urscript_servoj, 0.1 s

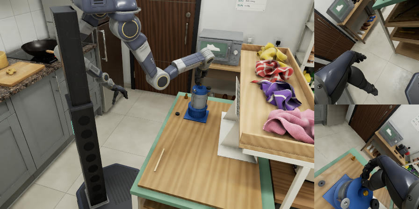R joints -2 34 -2 64 31 -77 -56, 573 -82 1029, 0 0 -100, 52 85 -1, 20, tips 14 30 124, 24 64 126, 7 65 126, -9 40 63, -21 39 57. L joints 2 -39 12 80 35 -5 -26, 190 288 797, 0 0 -100, -96 -29 0, 96, tips 15 12 123, 21 -106 124, 4 -106 125, -13 -107 122, -28 -104 102. Torso joints 816. Base. Camera -230 -1092 1655, 39 75 -53, 89 -45 2
servoj([-0.0320, 0.5975, -0.0392, 1.1114, 0.5481, -1.3369, -0.9803]) # right
rq_move(203) # right
set_thumb([0.014, 0.030, 0.124]) # right
set_index([0.024, 0.064, 0.126]) # right
set_middle([0.007, 0.065, 0.126]) # right
set_ring([-0.009, 0.040, 0.063]) # right
set_little([-0.021, 0.039, 0.057]) # right
servoj([0.0267, -0.6879, 0.2169, 1.3887, 0.6156, -0.0844, -0.4478]) # left
rq_move(0) # left
set_thumb([0.015, 0.012, 0.123]) # left
set_index([0.021, -0.106, 0.124]) # left
set_middle([0.004, -0.106, 0.125]) # left
set_ring([-0.013, -0.107, 0.122]) # left
set_little([-0.028, -0.104, 0.102]) # left
set_torso([0.816])
set_base([0.000, 0.000, 0.0000])

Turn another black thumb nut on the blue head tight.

servoj([-0.1262, 0.4667, -0.0175, 1.3004, 0.2739, -1.1732, -0.4450]) # right
rq_move(242) # right
set_thumb([0.017, 0.047, 0.119]) # right
set_index([0.022, 0.055, 0.122]) # right
set_middle([0.005, 0.056, 0.122]) # right
set_ring([-0.009, 0.040, 0.061]) # right
set_little([-0.020, 0.039, 0.056]) # right
servoj([0.0291, -0.6858, 0.2166, 1.3879, 0.6141, -0.0860, -0.4486]) # left
set_base([0.000, 0.000, -0.0001])
